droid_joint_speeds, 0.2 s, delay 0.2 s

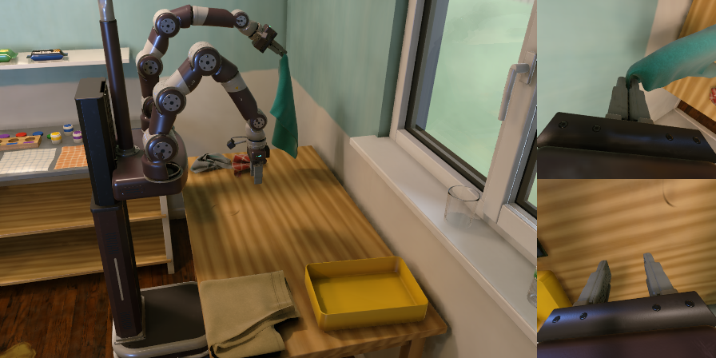R joints -5 15 19 116 1 30 4, 385 -161 237, 0 1 -100, 1 100 1, 50. L joints 3 -3 19 81 1 31 85, 579 218 579, 79 4 -61, -62 4 -79, 6. Torso joints 739. Base. Camera 55 -1644 1074, 21 85 -49, 97 -24 1

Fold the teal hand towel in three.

[-0.02, 0.01, 0.00, -0.01, -0.01, 0.01, 0.03, 0.46, 0.02, 0.02, 0.00, -0.01, 0.04, 0.00, -0.04, 0.92, 0.000, -0.094, -0.157, -0.01]
